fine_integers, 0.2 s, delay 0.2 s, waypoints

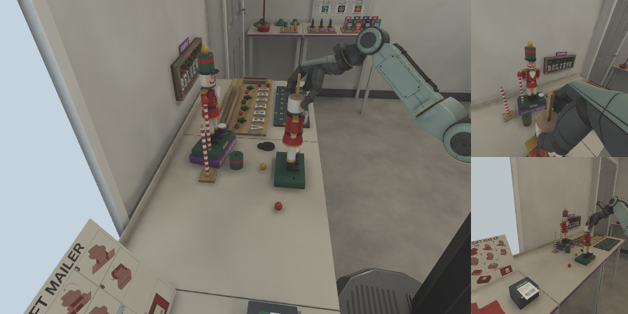R 501 -231 309, 39 32 -87, 66 -75 3, 46, tips 19 22 148, 30 88 150, 8 88 150, -13 52 68. Base. Camera 500 655 739, 19 -77 -61, -98 -21 -3
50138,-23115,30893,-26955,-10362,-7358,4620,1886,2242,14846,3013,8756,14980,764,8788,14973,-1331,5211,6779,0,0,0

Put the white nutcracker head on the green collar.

50120,-23117,30885,-27026,-10129,-7351,4900,1891,2131,14844,3046,8959,15005,769,8973,15014,-1330,5219,6782,4,0,-1
